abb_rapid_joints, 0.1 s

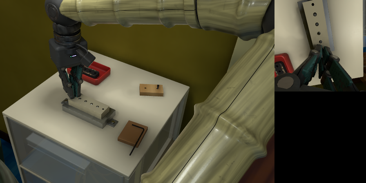R joints 131 19 74 118 -55 -73 26, 506 101 934, -1 0 -100, -88 48 1, 5. Torso joints 418. Camera 15 -325 1446, 71 33 -63, 47 -88 7
MoveAbsJ [130.8,19.5,73.6,117.9,-55.0,-73.2,26.1], vmax, fine, tool0;
g_MoveTo 5.1;
Set_torso [417.6];

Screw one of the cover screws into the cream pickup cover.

MoveAbsJ [132.0,19.1,71.9,118.0,-54.0,-72.0,32.8], vmax, fine, tool0;
g_MoveTo 0.2;
